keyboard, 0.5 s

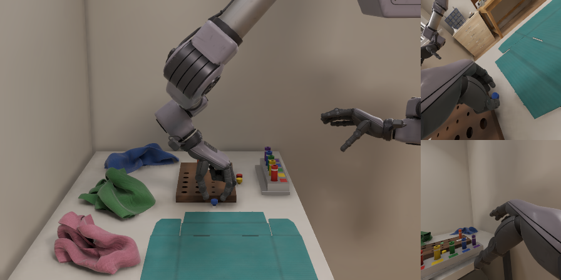R 360 401 1618, -89 44 -6, -36 -62 70, 96, tips 15 -12 123, 26 105 124, 5 106 125, -16 106 122, -40 102 103. L 11 501 1367, 0 100 0, -100 0 4, 27, tips 15 -26 125, 22 -68 125, 5 -68 126, -11 -40 66, -27 -37 59. Base. Camera 533, 0 25 97, 100 0 0

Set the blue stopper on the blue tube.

L> f10 x20 thumb 0 -9 0 index -1 10 0 middle 0 10 0
